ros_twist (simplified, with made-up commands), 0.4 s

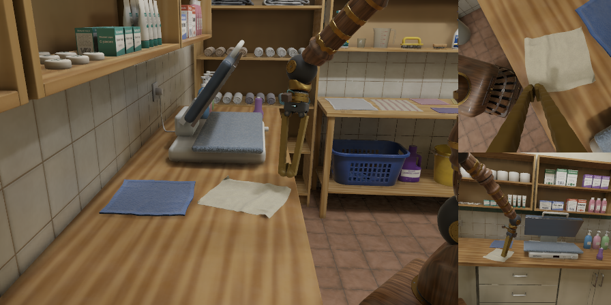R 504 140 966, -11 26 -96, 91 40 0, 0. Camera -241 1030 1415, 72 -62 -32, -65 -76 0

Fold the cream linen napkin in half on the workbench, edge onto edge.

twist: {linear: {x: -0.011, y: -0.023, z: -0.078}, angular: {x: 0.00, y: -0.01, z: 0.00}}
gripper: {position: 0.000}
